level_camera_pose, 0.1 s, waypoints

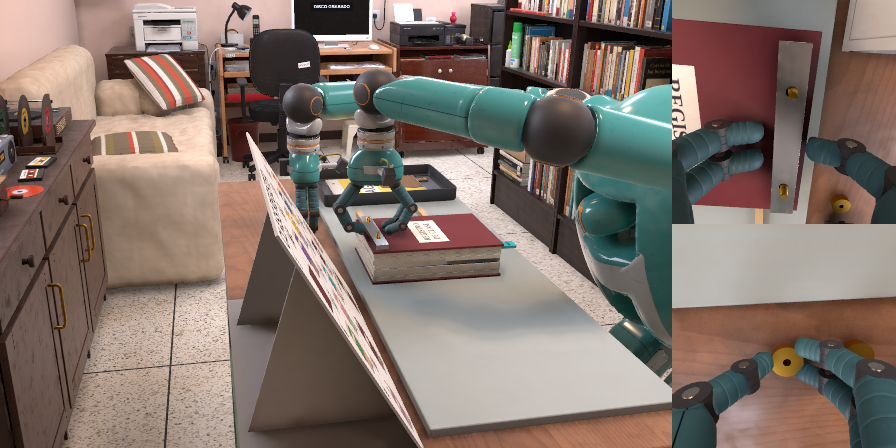R -60 467 1283, 0 100 1, 18 1 -98, 16, tips 0 -17 144, 12 17 146, -12 17 146. L 64 418 1105, 0 100 -1, -98 0 -18, 30, tips 0 24 129, 12 -23 131, -12 -23 130. Base. Camera 488, 0 34 94, 100 0 0
R485617571500600501518501402016t500500500i500500500m500500500 L516604526500600499402500482030t500500500i500500500m500500500 B500500500

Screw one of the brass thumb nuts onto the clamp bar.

R485607570501600501518500402002t500513495i500490497m500489496 L516599526500600499402500482031t500501500i500499500m500501500
